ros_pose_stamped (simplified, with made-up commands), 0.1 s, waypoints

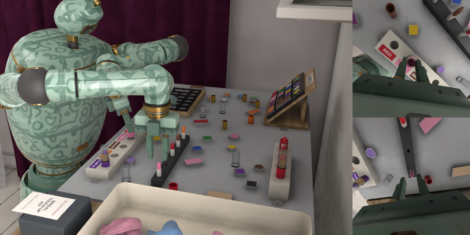R 639 -149 87, 0 0 -100, 93 37 0, 29. L 429 -20 69, 18 19 -97, 74 -67 0, 23. Base. Camera 1199 -888 590, -52 76 -39, 83 56 0
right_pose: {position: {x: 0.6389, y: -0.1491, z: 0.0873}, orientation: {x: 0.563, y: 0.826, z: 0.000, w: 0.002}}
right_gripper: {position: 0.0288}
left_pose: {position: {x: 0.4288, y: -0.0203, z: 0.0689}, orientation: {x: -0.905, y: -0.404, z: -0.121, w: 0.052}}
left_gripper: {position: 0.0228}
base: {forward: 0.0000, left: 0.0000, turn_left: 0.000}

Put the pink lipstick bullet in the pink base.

right_pose: {position: {x: 0.6389, y: -0.1491, z: 0.0573}, orientation: {x: 0.562, y: 0.827, z: 0.000, w: 0.002}}
left_pose: {position: {x: 0.4277, y: -0.0186, z: 0.0649}, orientation: {x: -0.906, y: -0.403, z: -0.117, w: 0.058}}
left_gripper: {position: 0.0174}
base: {forward: -0.0002, left: 0.0000, turn_left: 0.001}
